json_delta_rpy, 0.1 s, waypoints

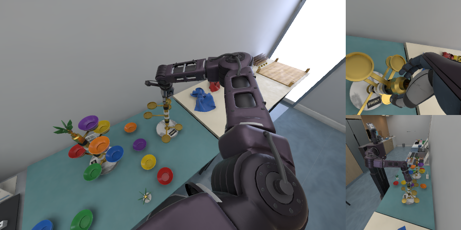R 547 -302 310, -16 15 -98, 72 -66 -22, 40, tips 12 13 104, 20 66 105, 5 66 105, -8 34 54, -18 33 48. Base. Head -36 49. Camera 115 -48 760, 53 -38 -76, -58 -81 0

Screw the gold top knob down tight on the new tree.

{"arm": {"position": {"x": -1.7, "y": 1.9, "z": -0.4}, "rotation": {"roll": 0.1, "pitch": 0.2, "yaw": 43.7}, "grip": 0.51, "thumb": {"thumb_x": 0.1, "thumb_y": 0.1, "thumb_z": 0.0}, "index": {"index_x": -0.1, "index_y": 0.4, "index_z": -0.1}, "middle": {"middle_x": 0.0, "middle_y": -0.1, "middle_z": 0.0}, "ring": {"ring_x": 0.0, "ring_y": -0.9, "ring_z": 1.4}, "little": {"little_x": 1.0, "little_y": 0.2, "little_z": 2.6}}, "base": {"forward": -0.1, "left": -0.1, "turn_left": 0.0}, "head": {"pan": 0.8, "tilt": 0.0}}
